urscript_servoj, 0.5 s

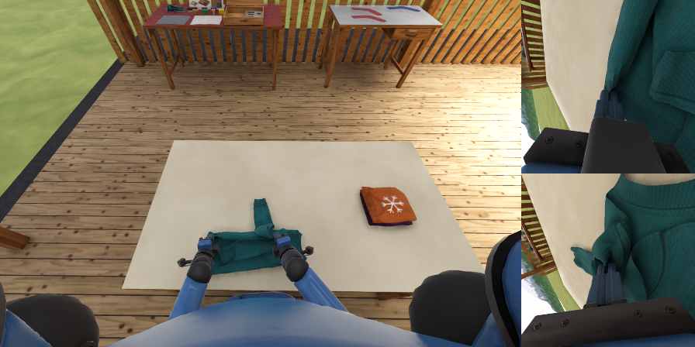R joints -30 -25 99 -24 -30 -58, 390 -88 42, 72 18 -67, -65 -16 -74, 3. L joints -10 -26 96 -24 -23 -60, 405 196 27, 76 3 -65, -65 -3 -76, 2. Torso joints 794. Base. Head -3 54. Camera 103 -4 910, 58 -3 -81, -5 -100 0
servoj([-0.5260, -0.4426, 1.7359, -0.4225, -0.5185, -1.0069]) # right
rq_move(246) # right
servoj([-0.1674, -0.4587, 1.6749, -0.4222, -0.3944, -1.0395]) # left
rq_move(248) # left
set_torso([0.794])
set_base([0.000, 0.000, 0.0000])
set_head([-0.0510, 0.9505])

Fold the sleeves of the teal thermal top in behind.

servoj([-0.5358, -0.4330, 1.9116, -0.2943, -0.8236, -1.1029]) # right
rq_move(251) # right
servoj([-0.1501, -0.4396, 1.7413, -0.2532, -0.5634, -1.2166]) # left
rq_move(253) # left
set_base([0.000, 0.000, 0.0001])
